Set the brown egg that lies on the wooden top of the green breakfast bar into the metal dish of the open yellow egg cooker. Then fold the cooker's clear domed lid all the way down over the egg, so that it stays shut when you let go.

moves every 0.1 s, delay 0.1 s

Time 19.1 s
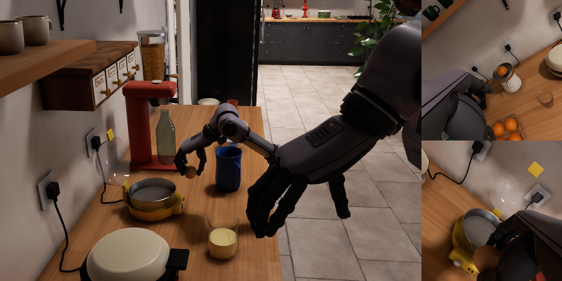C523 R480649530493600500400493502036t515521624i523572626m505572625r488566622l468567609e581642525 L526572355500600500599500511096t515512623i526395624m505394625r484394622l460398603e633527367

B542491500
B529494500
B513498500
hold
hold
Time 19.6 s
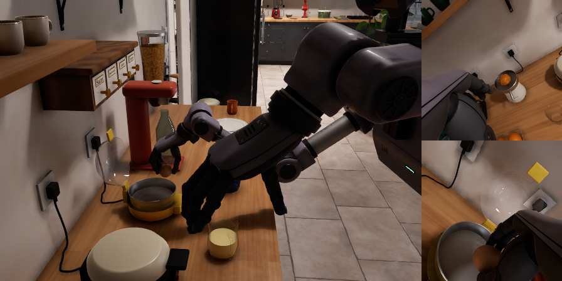C523 R463649532493600500400493502036t515521624i523572626m505572625r488566622l468567609e561642526 L509572356500600500599500511096t515512623i526395624m505394625r484394622l460398603e613527369

hold
hold
hold
hold
R492505498
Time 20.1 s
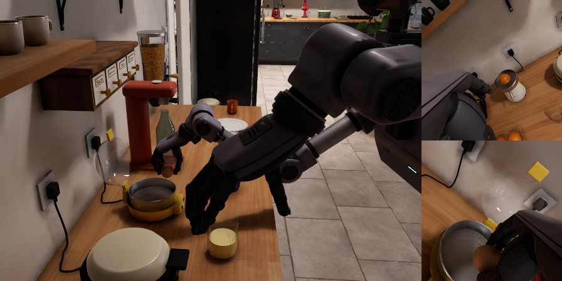C523 R464649532493600500400493502036t515521624i523572626m505572625r488566622l468567609e561642526 L510572356500600500599500511096t515512623i526395624m505394625r484394622l460398603e614527369

R483511497
R478517495
R477521495t502511498
R480523496
R485523497
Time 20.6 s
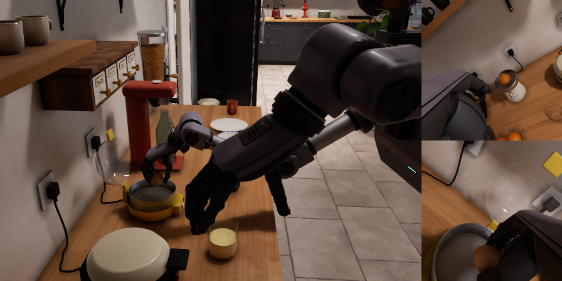C523 R454658530494600500400494502036t515521624i523572626m505572625r488566622l468567609e558637525 L510572356500600500599500511096t515512623i526395624m505394625r484394622l460398603e614527369

R491520498
R496517499
R498513500
R499509500
R500504500
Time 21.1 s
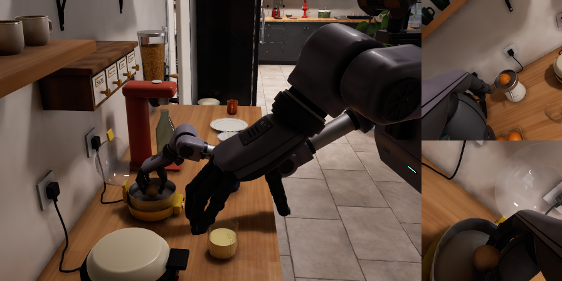C523 R451667529493600500400493502036t516521624i523572626m505572625r488566622l468567609e557636525 L510572356500600500599500511096t515512623i526395624m505394625r484394622l460398603e614527369

hold
hold
R500500500500501500500t501508499i500494499m500497500
R500500500500502500500t500503500i500498500m500499500
R500500500500503500500t500499500i500501500m500501500
R500500500500503500500r500501500l500501500
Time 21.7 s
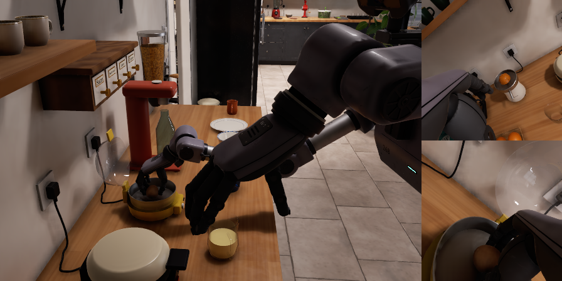C523 R451667529493600500400493504037t516520625i523572626m505572626r488566622l468567609e557636525 L510572356500600500599500511096t515512623i526395624m505394625r484394622l460398603e614527369

R500499500500503500500t500499500i500501500m500501500r500502500l500502500
R500497500500503500500i500501500m500501500
R500490500t500497500i500503500m500503500r500504500l499504500
R500481500t500494500i501507500m500506500r499508500l498508500
R500470500500500502500t500492500i501509500m500509500r499515500l497514500
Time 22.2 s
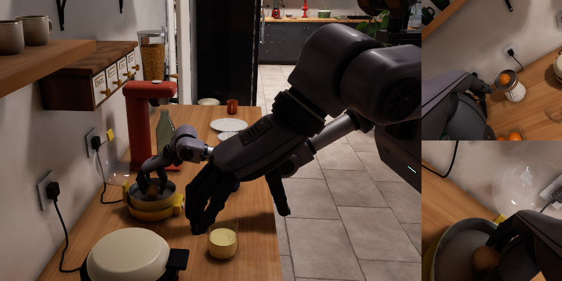C523 R451666529493600501401493509041t515518625i523574626m505574626r487569622l467569609e557636524 L510572356500600500599500511096t515512623i526395624m505394625r484394622l460398603e614527369

R500462500500500504500t500490500i501510500m500511500r499516500l497516500
R500454500501500508500i501508500r499512500
R500450500501499511500m500505500
R500448500501499514500
R498448500501500516500
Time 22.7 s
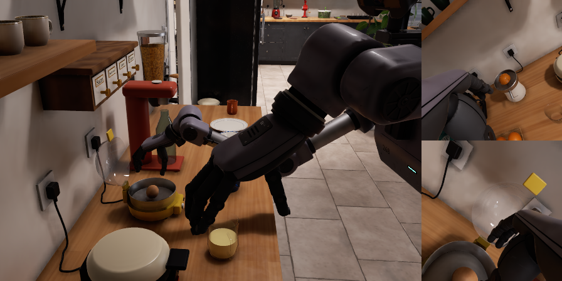C523 R450644529482598501402482508065t515507625i524587626m505587626r486587622l463587609e556634523 L510572356500600500599500511096t515512623i526395624m505394625r484394622l460398603e614527369

R494452500501500516500
R490455501501500515500
R485463502501500512500
R482471502501500509500
R482481501501500506500
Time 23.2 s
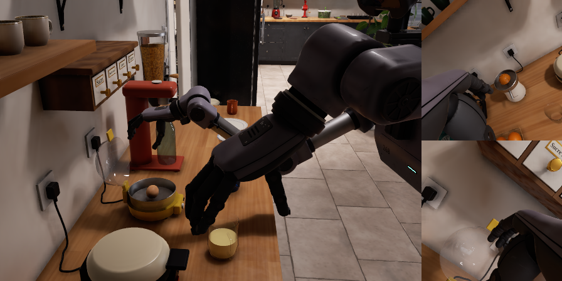C523 R445619530456590503410456507067t515506625i524588626m505587626r486588622l463587609e555632522 L510572356500600500599500511096t515512623i526395624m505394625r484394622l460398603e614527369

R485487501500500505500
R491493501
hold
hold
hold
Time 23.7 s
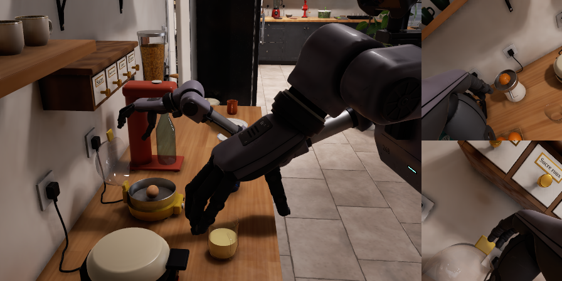C523 R439613530450587503414450507067t515506625i524588626m505587626r486588622l463587609e552626523 L510572356500600500599500511096t515512623i526395624m505394625r484394622l460398603e614527369

hold
R490500501
R479500501
R473499502501500499500
R473501502
R474506502
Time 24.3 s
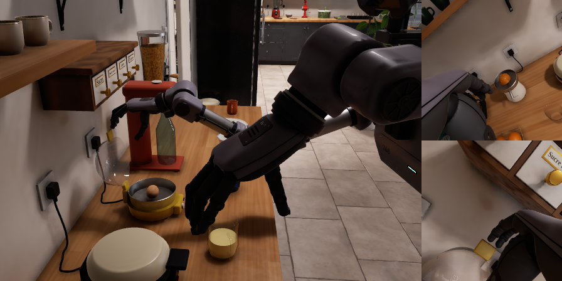C523 R431613531451587504413451507067t515506625i524588626m505587626r486588622l463587609e549618523 L510572356500600500599500511096t515512623i526395624m505394625r484394622l460398603e614527369

R477512501
R487517501500500500500
R499519500
R513513499500500499500
R523503498
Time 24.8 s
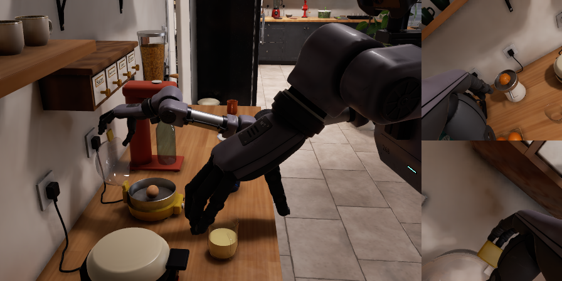C523 R423619531451587504413451507067t515506625i524588626m505587626r486588622l463587609e546609524 L510572356500600500599500511096t515512623i526395624m505394625r484394622l460398603e614527369

R530497497500500499500
R535497497500500497500i500499500
R540499496499500496500
R544502496499500495500
R547507496500500494500i500498500
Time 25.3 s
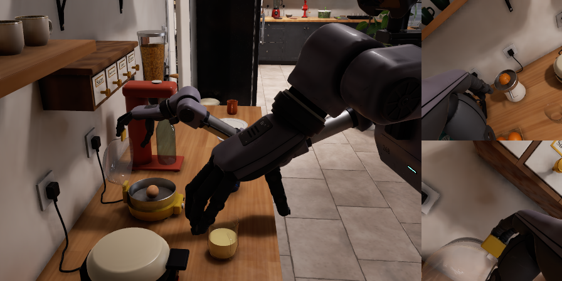C523 R439619530454589504411454507067t515506625i524588626m505587626r486588622l463587609e553628523 L510572356500600500599500511096t515512623i526395624m505394625r484394622l460398603e614527369

R547511496500500494500
R545517496500500494500i500499500
R543522497499500494500
R540528497499500493500
R536531497500500493500
